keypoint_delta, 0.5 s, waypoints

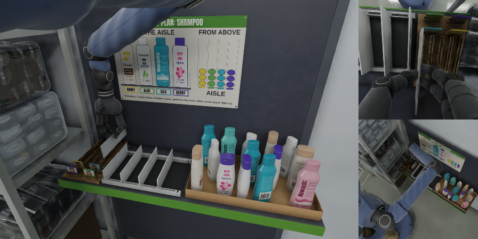R -298 473 816, 0 100 1, -97 -1 24, 0, tips 0 -9 175, 15 11 177, -15 11 178. Base. Camera 605, -1 45 90, 100 2 0

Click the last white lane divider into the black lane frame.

R668489424501500497492499499t500525486i500479490m500478489 B500500500
